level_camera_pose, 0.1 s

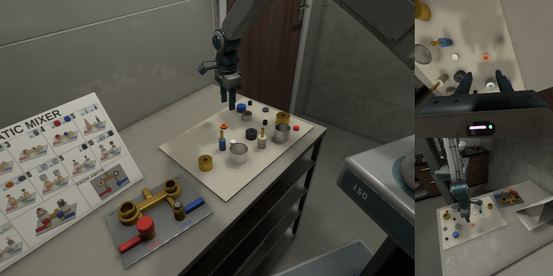R 39 452 766, -1 100 0, -39 0 92, 54. Base. Camera 571, -5 62 78, 100 8 0
R510613442499600500461500592054 B500500500

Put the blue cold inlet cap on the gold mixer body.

R516613454499600500447499584054
